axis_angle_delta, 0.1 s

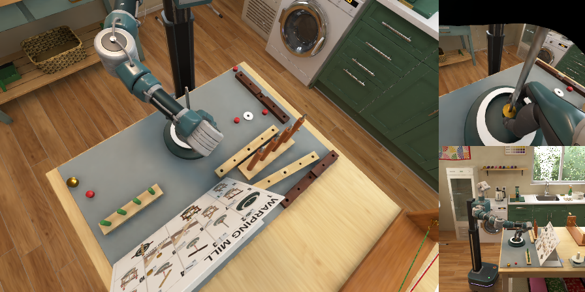R 529 -166 62, -25 -30 -92, -71 70 -4, 24, tips 15 27 124, 24 67 125, 6 66 125, -10 43 56, -22 42 51. Base. Camera 882 -275 726, -35 24 -91, 40 91 9

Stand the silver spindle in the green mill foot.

position: 0.0 0.0 -0.2; gripper: 0.9; thumb: 0.2 1.6 -0.5; index: -0.1 -0.7 -0.2; middle: 0.0 -0.8 -0.3; ring: 0.0 0.0 0.0; little: 0.0 0.0 0.0
